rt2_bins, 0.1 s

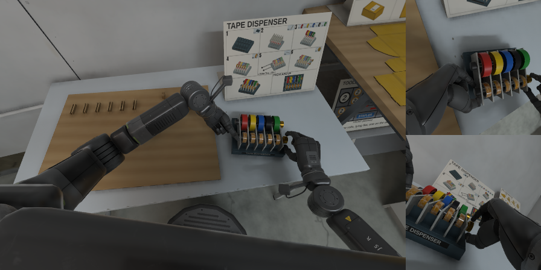R 408 -246 63, 70 17 -69, 70 3 72, 17, tips 15 24 124, 15 70 126, 6 43 74, -10 41 66, -21 39 60. L 410 -66 62, -50 -69 -52, -70 -3 72, 14, tips 15 -26 124, 15 -68 126, 7 -43 74, -10 -41 65, -22 -39 59. Base. Head 7 58. Camera 77 7 621, 50 7 -87, 12 -99 -1

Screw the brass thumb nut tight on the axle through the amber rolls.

0 129 128 127 128 128 128 224 128 132 128 128 122 127 128 128 128 128 128 128 128 128 128 127 128 127 130 128 130 231 127 124 128 128 134 128 128 128 128 128 128 128 128 128 128 128 128 128 128 128
